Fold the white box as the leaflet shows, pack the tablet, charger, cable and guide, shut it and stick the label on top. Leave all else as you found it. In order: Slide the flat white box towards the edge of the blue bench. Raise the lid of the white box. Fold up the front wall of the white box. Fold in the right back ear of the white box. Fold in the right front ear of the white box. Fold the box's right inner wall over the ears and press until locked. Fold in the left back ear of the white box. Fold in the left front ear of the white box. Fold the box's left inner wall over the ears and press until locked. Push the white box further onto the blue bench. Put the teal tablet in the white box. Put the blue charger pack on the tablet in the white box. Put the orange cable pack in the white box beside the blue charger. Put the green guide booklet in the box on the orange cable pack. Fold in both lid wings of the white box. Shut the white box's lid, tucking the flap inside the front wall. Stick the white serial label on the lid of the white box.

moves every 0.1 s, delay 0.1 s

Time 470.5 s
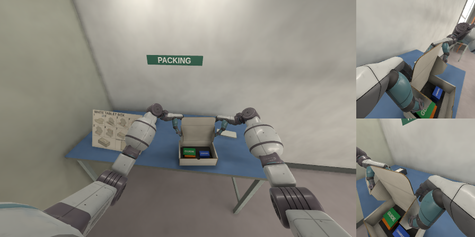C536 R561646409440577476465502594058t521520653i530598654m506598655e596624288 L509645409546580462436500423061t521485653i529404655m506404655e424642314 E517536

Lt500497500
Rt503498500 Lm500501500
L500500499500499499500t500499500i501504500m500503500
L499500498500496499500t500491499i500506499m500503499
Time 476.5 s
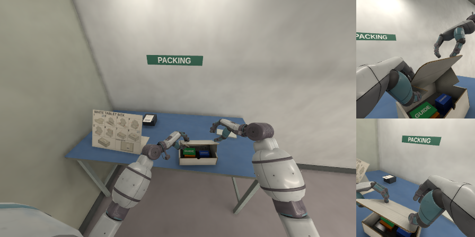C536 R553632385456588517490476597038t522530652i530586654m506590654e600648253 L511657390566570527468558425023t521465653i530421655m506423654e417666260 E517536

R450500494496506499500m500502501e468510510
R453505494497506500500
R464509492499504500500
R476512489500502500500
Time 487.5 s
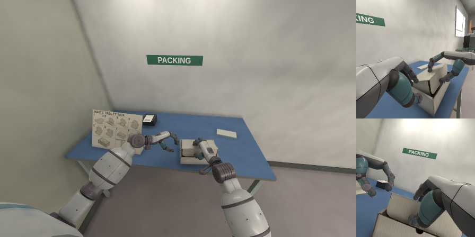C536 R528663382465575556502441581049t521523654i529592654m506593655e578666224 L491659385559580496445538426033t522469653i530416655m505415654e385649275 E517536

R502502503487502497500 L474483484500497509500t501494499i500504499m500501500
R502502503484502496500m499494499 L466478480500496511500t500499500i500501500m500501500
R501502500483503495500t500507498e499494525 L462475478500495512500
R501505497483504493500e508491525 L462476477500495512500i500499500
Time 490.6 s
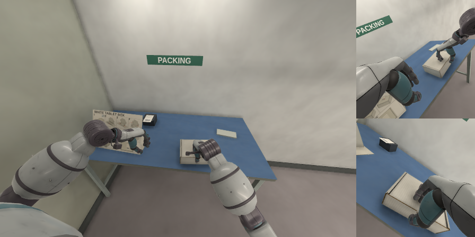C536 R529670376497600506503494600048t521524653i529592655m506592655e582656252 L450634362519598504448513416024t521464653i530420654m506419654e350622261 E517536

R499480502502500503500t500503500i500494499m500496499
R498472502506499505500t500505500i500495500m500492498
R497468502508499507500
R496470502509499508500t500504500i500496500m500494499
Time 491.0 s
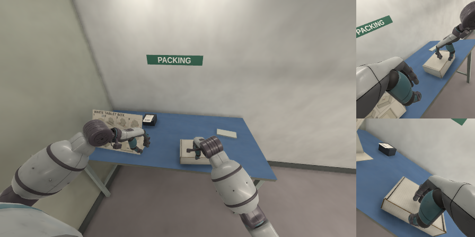C536 R528662376493599510503490600043t521526653i529587654m506592655e583656252 L450633362519598504448513416024t521464653i530420654m506419654e350622261 E517536

R497476503508499507500t500503500m500495500
R498487502505499504500t500503500m500496500
R499494502502500502500t500501500m500501500
R500499501501500501500t501510498i500493499m500498499
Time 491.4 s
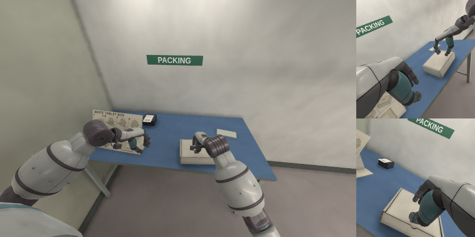C536 R526651378484597520502480598033t521530653i529583654m506585654e583657250 L450634362519598504448513416024t521464653i530420654m506419654e350622261 E517536

R500500500t500502500i501500500m500498500
Rt500505499i500498500m500498500
Rt499497501i500504501
B502501502
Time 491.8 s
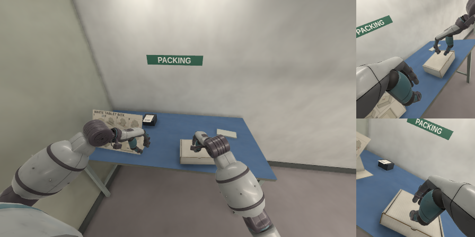C536 R526651378484596521503479598026t522535653i530581654m506583654e583657250 L450634362519598504448513416024t521464653i530420654m506419654e350622261 E517536

B509507508
B518515518
B528522528
B535528535
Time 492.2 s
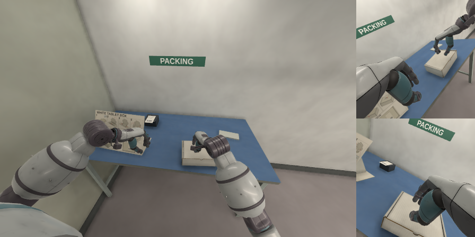C536 R526650379483596522503478598030t521533653i530583655m506583654e582657252 L450633362518598505448514416024t521464653i530420654m506419654e349622263 E517535

B540533540
B542534542
B540533541
B536530537
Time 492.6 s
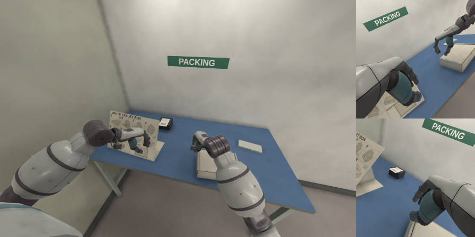C536 R526651378483596521503479598030t521533653i530583655m506583654e583657249 L450634361519598504448513416024t521464653i530420654m506419654e350622260 E517536

B530524530
B521517522
B511509512
hold
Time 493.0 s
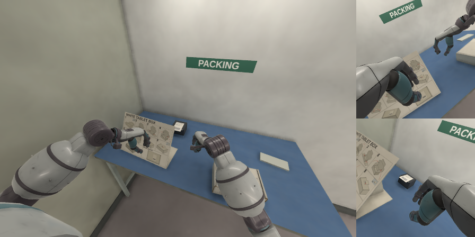C536 R527652377484597521503480598030t521533653i530583655m506583654e583657249 L450634361519598504448513416024t521464653i530420654m506419654e351622259 E517536

L502497496501500500500
L501498497
hold
hold
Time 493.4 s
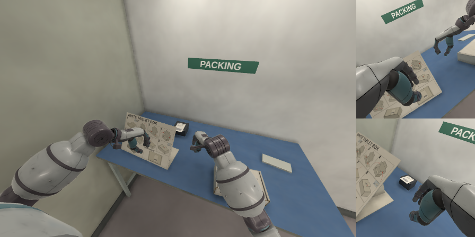C536 R526651378484596521503479598030t521533653i530583655m506583654e582657251 L450633362519598504448514416024t521464653i530420654m506419654e350622261 E517536

hold
hold
hold
R498501506502500502500
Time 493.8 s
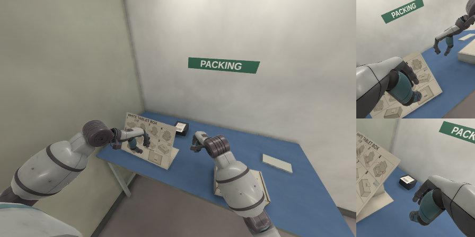C536 R526651378484596521503479598030t521533653i530583655m506583654e583657250 L450634361519598504448514416024t521464653i530420654m506419654e351622260 E517536

R495504516504500504500
R491508528507499506500e494501503
R488510538510498509500e505495508
R487511544512499511500e502495511
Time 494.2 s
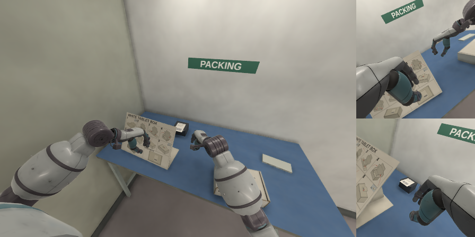C536 R524653385478594526503474596030t521533653i530583655m506583654e581657251 L450634362519598504448514416024t521464653i530420654m506419654e350622260 E517536

R487511547513499512500e500494513
R485513547514499512500e498493516
R486511548514499512500
R486513545513498512500
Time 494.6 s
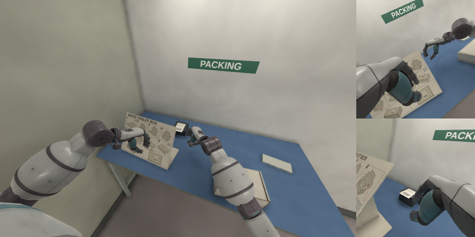C536 R518657405464583541507458591030t521533653i530583655m506583654e582654258 L450633362519598504448514416024t521464653i530420654m506419654e350622260 E517536

R488511540512499510500
R491507529509500507500
R495504517505500505500
R498502507
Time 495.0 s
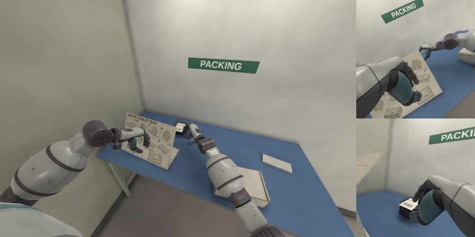C536 R512661422452570552512446583030t521533653i530583655m506583654e576651265 L450634361519598504448514416024t521464653i530420654m506419654e350622260 E517536

hold
R500500500501500500500
R500500500
hold
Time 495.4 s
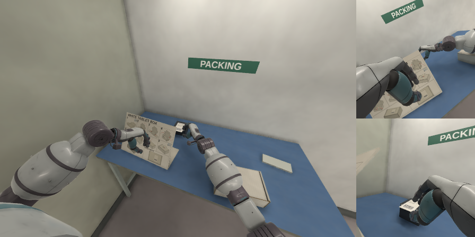C536 R512661424450568554513444582030t521533653i530583655m506583654e576651267 L450634362519598504448514416024t521464653i530420654m506419654e350622260 E517536

hold
hold
R500500501
R499500502 B498501499
R499500504 B495502498
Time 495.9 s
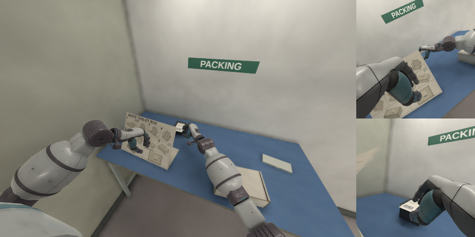C536 R512661424450568554513444582030t521533653i530583655m506583654e575651267 L450634362519598504448514416024t521464653i530420654m506419654e350622260 E517536

R499500506 B493503497
R499499507500499500500 B491503496
R499499509 B490504495
R500500511500499500500 B488505494
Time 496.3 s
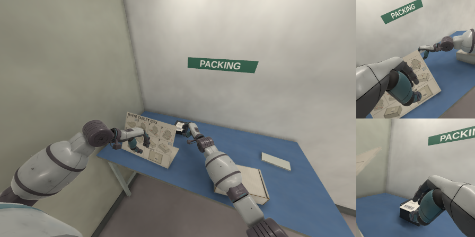C536 R512661427450568554512444582030t521533653i530583655m506583654e576649270 L450634362519598504448514416024t521464653i530420654m506419654e351622261 E517536

R499501512500498500500 B487505493
R499500512 B486505493
R500499512500499500500 B486506493
R500500512500499500500 B486506493
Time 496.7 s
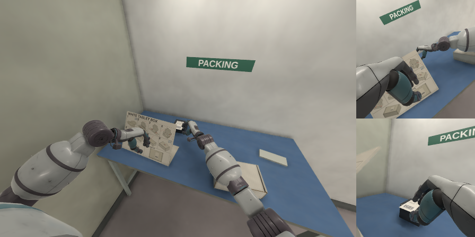C536 R511661432449568553510444582030t521533653i530583655m506583654e578644276 L450634361519598504448514416024t521464653i530420654m506419654e351622261 E517536

R499500513500498500500 B486506493
R499500513 B486505493
R500500511500499500500 B487505494
R499501509 B489504495
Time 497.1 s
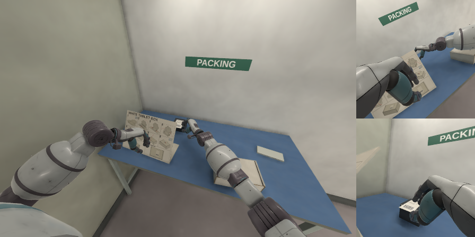C536 R511661438448568552509444582030t521533653i530583655m506583654e580638283 L450634361519598504448514416024t521464653i530420654m506419654e351622260 E517536

R500499509500499500500 B491504496
R499500507 B493503496
R500501505 B495502497
R499502502
